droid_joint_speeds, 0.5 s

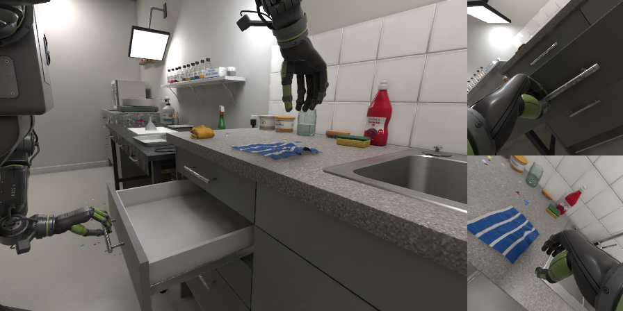R joints 102 59 -95 98 -102 61 -148, 559 -272 1048, 1 0 -100, 98 21 1, 38, tips 15 20 124, 21 74 125, 4 73 126, -12 74 122, -28 76 109. L joints -14 30 -81 82 -96 -84 129, 184 130 643, 70 -1 -71, -71 1 -70, 0, tips 15 -46 122, 20 -55 124, 4 -52 124, -13 -60 120, -27 -64 108. Torso joints 428. Base. Camera 134 -647 1052, 55 80 -22, 83 -56 2

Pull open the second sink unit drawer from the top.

[0.00, 0.00, 0.00, 0.00, 0.00, 0.00, 0.00, 0.56, 0.000, -0.002, 0.000, 0.000, 0.002, 0.000, 0.000, 0.002, 0.000, 0.000, 0.002, 0.000, 0.000, 0.002, 0.000, -0.03, 0.02, -0.01, 0.05, -0.02, -0.02, -0.02, 0.92, -0.007, 0.077, 0.029, 0.001, -0.050, 0.014, -0.001, -0.028, 0.006, 0.000, -0.023, 0.002, 0.000, -0.021, 0.001, 0.000, 0.000, 0.000, 0.000]
